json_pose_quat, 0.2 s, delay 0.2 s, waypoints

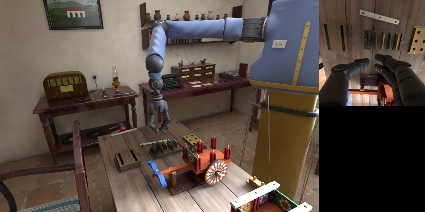R 694 -450 192, -1 2 -100, -93 38 2, 12, tips 0 -18 177, 15 17 178, -15 17 178. Base. Camera 1353 223 676, -66 -67 -34, -70 71 -4
{"arm": {"position": [0.694, -0.450, 0.192], "rotation": [0.002, 0.559, -0.829, -0.011], "gripper": 0.012, "thumb": [0.000, -0.018, 0.177], "index": [0.015, 0.017, 0.178], "middle": [-0.015, 0.017, 0.178]}, "base": [0.000, 0.000, 0.000]}

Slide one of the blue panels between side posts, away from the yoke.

{"arm": {"position": [0.691, -0.477, 0.151], "rotation": [0.011, 0.562, -0.827, -0.024]}, "base": [0.000, 0.000, 0.001]}
